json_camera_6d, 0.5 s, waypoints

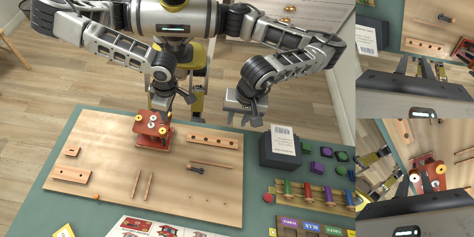R -37 -17 710, 0 54 84, -30 80 -52, 31. L 182 8 656, 0 54 84, -98 -16 10, 32. Base. Camera 742, 0 -54 -84
{"right": {"position": [-0.037, -0.017, 0.710], "rotation": [0.954, 0.253, -0.161, -0.299, 0.800, -0.519], "gripper": 0.031}, "left": {"position": [0.182, 0.008, 0.656], "rotation": [-0.192, 0.828, -0.527, -0.981, -0.163, 0.102], "gripper": 0.032}, "base": [0.000, 0.000, 0.000]}

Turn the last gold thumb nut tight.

{"right": {"position": [-0.037, -0.017, 0.710], "rotation": [0.735, -0.571, 0.367, 0.678, 0.618, -0.398], "gripper": 0.032}, "left": {"position": [0.182, 0.008, 0.656], "rotation": [-0.193, 0.828, -0.526, -0.981, -0.164, 0.101], "gripper": 0.032}, "base": [0.000, 0.000, 0.000]}
